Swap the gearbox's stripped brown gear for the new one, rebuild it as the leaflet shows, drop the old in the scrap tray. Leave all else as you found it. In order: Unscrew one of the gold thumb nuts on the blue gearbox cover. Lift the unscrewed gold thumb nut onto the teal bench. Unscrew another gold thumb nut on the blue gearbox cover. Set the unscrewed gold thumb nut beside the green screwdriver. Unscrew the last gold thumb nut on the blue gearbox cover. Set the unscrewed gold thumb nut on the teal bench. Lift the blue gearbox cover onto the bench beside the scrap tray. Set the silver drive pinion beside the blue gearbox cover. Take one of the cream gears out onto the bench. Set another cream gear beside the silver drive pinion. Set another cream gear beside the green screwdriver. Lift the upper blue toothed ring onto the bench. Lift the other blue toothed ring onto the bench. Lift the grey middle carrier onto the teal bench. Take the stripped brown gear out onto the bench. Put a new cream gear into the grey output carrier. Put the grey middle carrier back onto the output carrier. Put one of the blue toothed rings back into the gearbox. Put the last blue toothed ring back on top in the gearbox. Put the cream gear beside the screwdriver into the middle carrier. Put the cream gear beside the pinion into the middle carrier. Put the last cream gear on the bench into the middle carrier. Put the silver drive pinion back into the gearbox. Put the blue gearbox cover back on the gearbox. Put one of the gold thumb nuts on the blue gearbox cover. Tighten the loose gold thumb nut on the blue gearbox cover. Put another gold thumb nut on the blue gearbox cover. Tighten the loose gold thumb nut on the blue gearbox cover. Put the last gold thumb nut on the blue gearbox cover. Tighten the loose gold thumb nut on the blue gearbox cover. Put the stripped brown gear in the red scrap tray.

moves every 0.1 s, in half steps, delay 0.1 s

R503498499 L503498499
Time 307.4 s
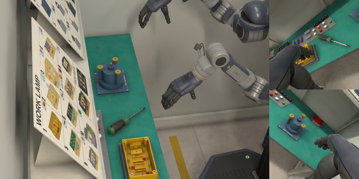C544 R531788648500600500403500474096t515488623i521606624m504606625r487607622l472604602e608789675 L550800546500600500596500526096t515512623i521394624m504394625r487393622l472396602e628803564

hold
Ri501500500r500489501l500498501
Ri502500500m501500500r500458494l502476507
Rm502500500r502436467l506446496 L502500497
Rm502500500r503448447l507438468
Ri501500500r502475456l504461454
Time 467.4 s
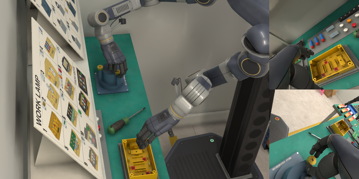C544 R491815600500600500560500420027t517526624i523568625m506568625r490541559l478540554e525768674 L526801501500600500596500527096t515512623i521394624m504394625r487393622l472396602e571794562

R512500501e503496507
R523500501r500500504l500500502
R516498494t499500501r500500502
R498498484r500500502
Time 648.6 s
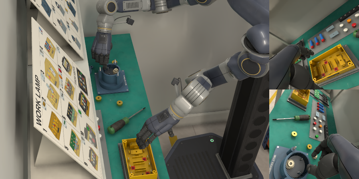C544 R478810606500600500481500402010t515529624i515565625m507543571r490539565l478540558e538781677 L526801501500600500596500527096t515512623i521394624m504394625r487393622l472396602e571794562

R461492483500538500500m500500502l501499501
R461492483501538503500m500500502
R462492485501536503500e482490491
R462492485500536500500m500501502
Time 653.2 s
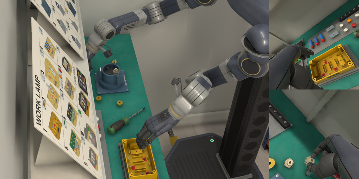C544 R455820598500600500409500458003t515534624i516559625m507544567r491541559l479540553e531785664 L526801501500600500596500527096t515512623i521394624m504394625r487393622l472396602e571794562

R570440539501482498500e533496548
R577450544501482498500i501494498m500501499r500502499e544502546
R580458546501480498500e552504544
R573480541499480497500e556510535
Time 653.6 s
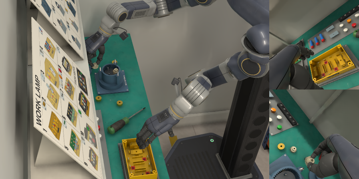C544 R470808607499600500416499446003t515534624i516559625m507545564r490542557l479541552e539784674 L526801501500600500596500527096t515512623i521394624m504394625r487393622l472396602e571795562

R560514533499484497500e559520523
R539536521501488498500
R518536509501492498500i501495499
R506524502t500504499i500497500m500499502r500499501l500500501
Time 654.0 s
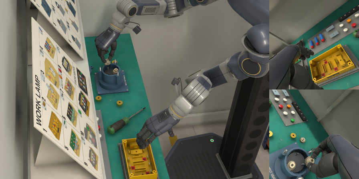C544 R480811613500600500422500437003t515534624i516559625m507545564r490543557l479541552e551788680 L526801501500600500596500527096t515512623i521394624m504394625r487393622l472396602e571795562

R503510499r500499502
Rm500499503l500499502
Rr500500502
hold
R503502499497500501500
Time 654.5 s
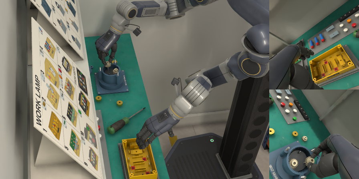C544 R480813613500600500423500437003t515534624i516560626m507544567r490542559l478540554e553789679 L526801501500600500596500527096t515512623i521394624m504394625r487393622l472396602e571794562

R506510499490500501500
R506516499490500501500
R504516501494500501500
R503518499
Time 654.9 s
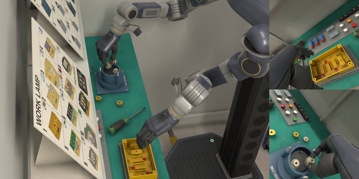C544 R481815613500600495423497437003t515534624i516560626m507544567r490542560l478540554e557792679 L526801501500600500596500527096t515512623i521394624m504394625r487393622l472396602e571795562

R500524500
R501520498
R503508499
R503500499
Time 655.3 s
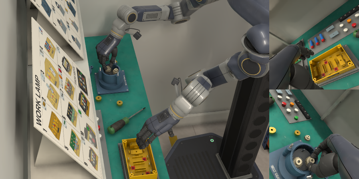C544 R481820613500600494423497437003t515534624i516560626m507544567r490542560l478540554e559794677 L526801501500600500596500527096t515512623i521394624m504394625r487393622l472396602e571795562

hold
hold
Rt500501499i500498499
R503498499500502500500t501500500i500500501
R504498498t500498500i500502500
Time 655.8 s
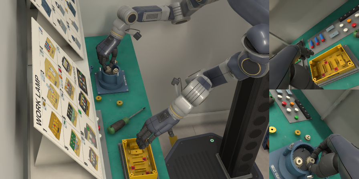C544 R481820613500600494423496437003t515534624i516560626m507544567r490542560l478540554e560794677 L526801501500600500596500527096t515512623i521394624m504394625r487393622l472396602e571794562

R505494496502498501500t500497500i500503500
R504482498t500496500i500504499
R501472498i499504500m500500502r500500502l500500502
R501474498r500498503
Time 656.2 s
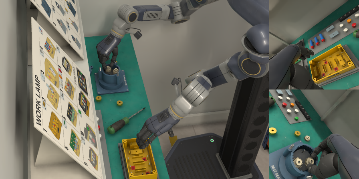C544 R481818613500600495423497437008t515530624i516563625m507544567r490542560l478540554e559793677 L526801501500600500596500527096t515512623i521394624m504394625r487393622l472396602e571795562

R502478497500502500500t500499500r500498503
R497470493500506500500m499500502r500499503l500500502e478486507
R490464486500512500500
R474478466503522499500m500500502r500500502l500500502
